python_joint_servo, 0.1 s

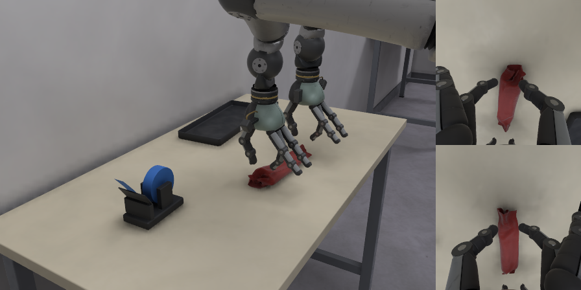R joints 102 16 -118 85 -67 13 -29, 576 -97 71, 0 -1 -100, -99 -13 0, 36, tips 0 -28 145, 23 102 129, 0 26 146, -23 101 131. L joints 101 23 -114 93 -69 9 -12, 548 115 71, 0 -1 -100, 99 14 0, 36, tips 0 28 145, 23 -100 131, 0 -26 147, -23 -101 131. Torso joints 712. Base. Camera -31 864 510, 64 -66 -39, -72 -69 -2
right.servo_j([1.783, 0.284, -2.062, 1.482, -1.164, 0.229, -0.503])
right.gripper.move(0.036)
right.move_thumb(0.000, -0.028, 0.145)
right.move_index(0.023, 0.102, 0.129)
right.move_middle(0.000, 0.026, 0.146)
right.move_ring(-0.023, 0.101, 0.131)
left.servo_j([1.758, 0.399, -1.995, 1.625, -1.200, 0.153, -0.214])
left.gripper.move(0.036)
left.move_thumb(0.000, 0.028, 0.145)
left.move_index(0.023, -0.100, 0.131)
left.move_middle(0.000, -0.026, 0.147)
left.move_ring(-0.023, -0.101, 0.131)
torso.move(0.712)
base.move(0.000, 0.000, 0.000)

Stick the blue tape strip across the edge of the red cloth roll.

right.servo_j([1.783, 0.283, -2.061, 1.483, -1.164, 0.229, -0.501])
right.move_index(0.023, 0.103, 0.129)
right.move_middle(0.000, 0.026, 0.147)
right.move_ring(-0.023, 0.103, 0.128)
left.servo_j([1.792, 0.456, -2.015, 1.678, -1.187, 0.119, -0.320])
left.gripper.move(0.030)
left.move_thumb(0.000, 0.024, 0.145)
left.move_index(0.023, -0.102, 0.129)
left.move_middle(0.000, -0.022, 0.146)
left.move_ring(-0.023, -0.103, 0.129)
